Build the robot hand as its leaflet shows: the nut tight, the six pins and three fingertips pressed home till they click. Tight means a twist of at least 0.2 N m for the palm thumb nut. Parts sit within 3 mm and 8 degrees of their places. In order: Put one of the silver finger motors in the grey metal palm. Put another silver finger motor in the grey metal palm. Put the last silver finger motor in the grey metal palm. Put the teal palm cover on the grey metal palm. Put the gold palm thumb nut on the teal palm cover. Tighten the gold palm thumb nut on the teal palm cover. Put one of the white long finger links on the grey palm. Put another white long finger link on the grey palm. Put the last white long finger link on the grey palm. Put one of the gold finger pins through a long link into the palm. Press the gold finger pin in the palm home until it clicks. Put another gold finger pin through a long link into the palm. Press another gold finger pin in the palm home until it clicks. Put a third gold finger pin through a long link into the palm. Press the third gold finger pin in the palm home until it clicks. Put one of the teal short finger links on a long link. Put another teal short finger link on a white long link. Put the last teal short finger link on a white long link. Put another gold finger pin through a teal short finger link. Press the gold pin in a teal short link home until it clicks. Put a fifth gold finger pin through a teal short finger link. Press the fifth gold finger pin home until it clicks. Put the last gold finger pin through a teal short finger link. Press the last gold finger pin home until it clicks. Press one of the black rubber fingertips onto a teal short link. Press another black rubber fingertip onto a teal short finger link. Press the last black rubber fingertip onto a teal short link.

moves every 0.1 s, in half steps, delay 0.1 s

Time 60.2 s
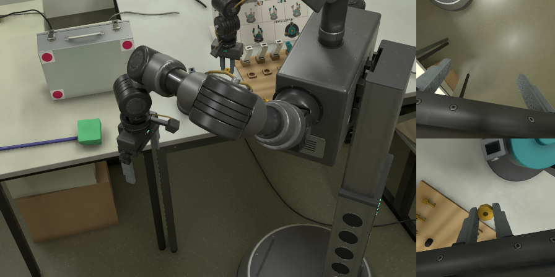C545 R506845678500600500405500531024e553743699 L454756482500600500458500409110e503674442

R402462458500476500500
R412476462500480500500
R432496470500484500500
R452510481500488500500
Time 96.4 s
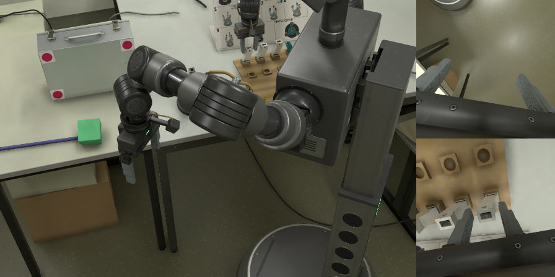C545 R531855723500600499404500471043e581754707 L455756482500600500458500409110e503674442

R500500500500500500470
hold
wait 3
R500488500
R500476500
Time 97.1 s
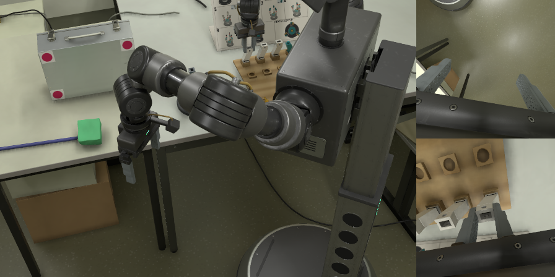C545 R531855723500600499404500471026e581754707 L455756482500600500458500409110e503674442

R499456499500496500500
R496442493500490500500
R484434482500476500500
R471436469500458500500e489462500
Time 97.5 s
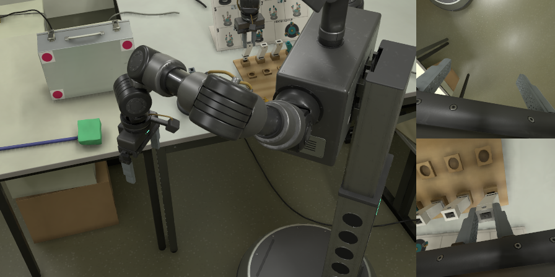C545 R531847723500600500405499468026e583750708 L455756482500600500458500409110e503674442

R455446454500434500500
R445458442500416500500
R437468433501402499500
R435470429501398499500e436472486
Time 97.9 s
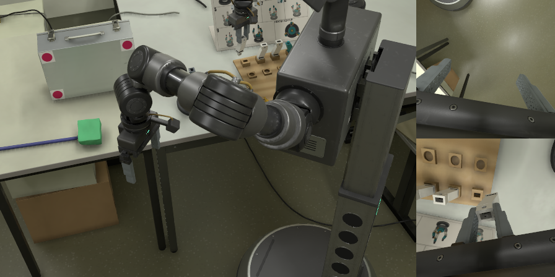C545 R523836714499600500427499431026e578743708 L455756482500600500458500409110e502674442

R434470428499398499500
R434472428499396499500
R434472428500396500500
R434472428500396500500
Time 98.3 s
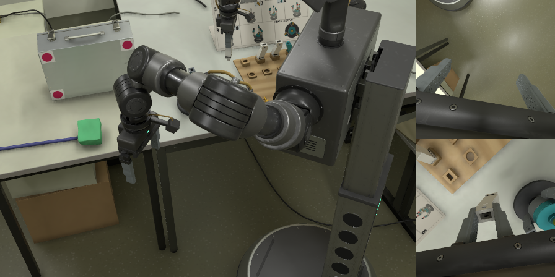C545 R509830700500600500492500400026e565738704 L455756482500600500458500409110e503674442

R435472429500398500500e429466465
R434472430500396500500
R432472429500394500500
R432474426500396500500
